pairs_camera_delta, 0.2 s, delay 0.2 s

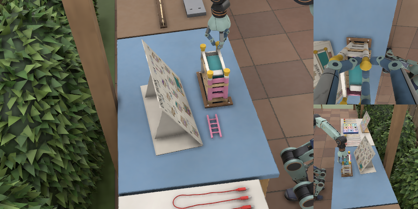R 273 -270 1603, 9 69 72, 93 21 -32, 21, tips 0 -19 146, 16 10 146, -15 9 146. Base. Camera 1164, -10 -70 -71

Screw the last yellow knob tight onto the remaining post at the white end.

position x=+1 y=+1 z=+2 rotation rx=+0.5 ry=+3.3 rz=+3.3 grip=-15 thumb thumb_x=+0 thumb_y=+10 thumb_z=-4 index index_x=-13 index_y=-5 index_z=-6 middle middle_x=+12 middle_y=-9 middle_z=-6 | base forward=+0 left=+0 turn_left=+0.0
